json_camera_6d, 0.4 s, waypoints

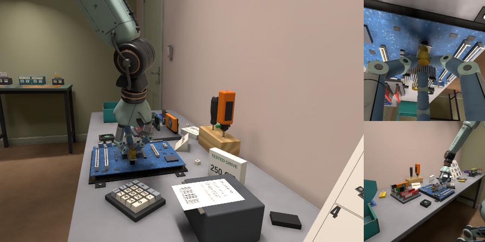R -142 68 620, -16 83 54, -99 -15 -6, 21, tips 0 -20 146, 16 10 146, -17 7 146. Base. Camera 303, 4 -97 -25
{"arm": {"position": [-0.142, 0.068, 0.620], "rotation": [-0.031, 0.542, -0.840, -0.986, -0.152, -0.062], "gripper": 0.021, "thumb": [0.000, -0.020, 0.146], "index": [0.016, 0.010, 0.146], "middle": [-0.017, 0.007, 0.146]}, "base": [0.000, 0.000, 0.000]}

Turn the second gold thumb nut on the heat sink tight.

{"arm": {"position": [-0.141, 0.063, 0.618], "rotation": [-0.025, 0.542, -0.840, -0.986, -0.151, -0.068], "gripper": 0.026, "thumb": [0.000, -0.022, 0.147], "index": [0.018, 0.010, 0.147], "middle": [-0.018, 0.011, 0.147]}, "base": [0.000, 0.000, 0.000]}
